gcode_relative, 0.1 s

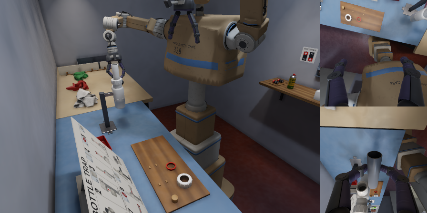R 324 -351 207, 7 26 -96, -97 26 0, 24, tips 0 -20 145, 0 21 146. L 254 125 472, 0 0 -100, 0 -100 0, 126, tips 0 75 146, 0 -74 147. Base. Camera 840 706 592, -55 -70 -46, -77 63 -3

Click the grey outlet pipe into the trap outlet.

T1 G91 G1 X0.0 Y0.0 Z0.0 A0.0 B0.0 C0.0 S9.4
